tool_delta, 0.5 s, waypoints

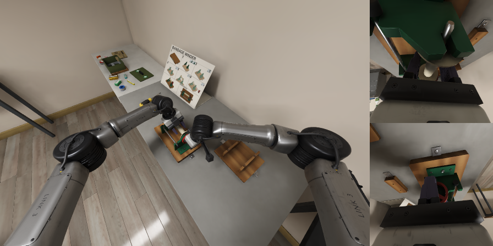R 42 532 288, -13 98 17, -80 0 -60, 0. L -32 542 385, 40 91 -12, 77 -26 58, 44. Base. Head -1 52. Camera 631, 0 79 61, 100 0 0

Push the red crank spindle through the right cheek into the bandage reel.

R522500418500500500542 L485513436 E501500
